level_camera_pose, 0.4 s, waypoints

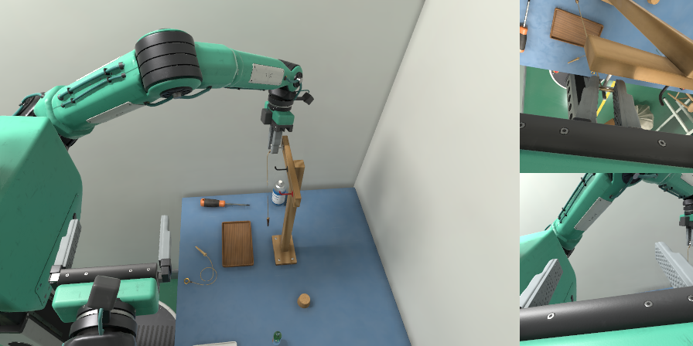R -182 430 262, -15 7 99, 99 9 14, 110. L 63 710 711, -10 94 -32, 31 -27 -91, 17. Camera 1983, 3 76 65, 100 -4 0
R455608315485507599599509514110 L516677428490594468531473409017

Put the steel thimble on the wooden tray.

R454608315485507599599509514110 L514674428489594468531473409015
